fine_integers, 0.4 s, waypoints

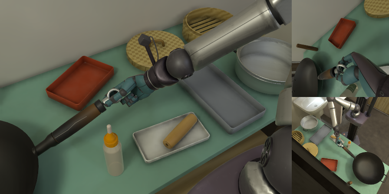R 509 124 1032, -1 94 -34, 74 -22 -63, 12, tips 15 31 124, 23 61 125, 6 57 124, -10 43 56, -22 42 51. Base. Camera 13 307 1620, 57 -36 -74, -52 -85 1
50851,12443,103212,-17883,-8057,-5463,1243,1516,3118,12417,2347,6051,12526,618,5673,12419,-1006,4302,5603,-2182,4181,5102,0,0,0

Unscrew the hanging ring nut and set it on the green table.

51326,12266,103744,-15379,-13391,-9485,0,1551,4613,11981,2269,5219,12229,566,5354,12323,-1016,4321,5592,-2120,4099,5155,-7,2,0
